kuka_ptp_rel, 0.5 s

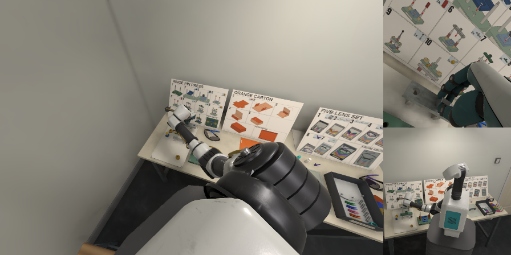R joints 21 13 71 -19 -73 60, 517 -427 89, 0 0 -100, 49 -87 0, 4, tips 15 36 124, 24 56 125, 6 56 125, -10 41 57, -22 41 53. Torso joints 454. Base. Head -41 51. Camera 50 -55 762, 47 -41 -78, -66 -75 0

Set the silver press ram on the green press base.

PTP_REL {A1 -17.01, A2 0.98, A3 30.96, A4 1.11, A5 -15.04, A6 -0.66}
GRIP(0.0)
SET_ring({ring_x -0.3, ring_y 1.2, ring_z -0.6})
SET_little({little_x -0.2, little_y 0.4, little_z -0.9})
